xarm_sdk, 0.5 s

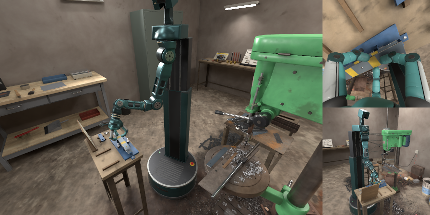R 424 -220 845, -1 -1 -100, -100 -9 1, 29, tips 0 -26 137, 15 9 133, -22 13 137. Base. Camera 981 446 1503, -77 -43 -47, -47 88 -4
arm.set_servo_cartesian([424.1, -219.6, 844.6, 179.5, -0.4, -84.8])
arm.set_gripper_position(168)
arm.move_thumb(0.0, -25.9, 136.5)
arm.move_index(15.2, 8.8, 133.3)
arm.move_middle(-21.8, 12.6, 137.0)
base.move(0.0, 0.0, 0.0)

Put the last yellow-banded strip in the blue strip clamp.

arm.set_servo_cartesian([414.6, -216.5, 838.4, 178.9, 0.2, -84.7])
arm.set_gripper_position(84)
arm.move_thumb(0.0, -21.9, 134.4)
arm.move_index(16.2, 7.8, 133.9)
arm.move_middle(-17.4, 8.7, 134.1)
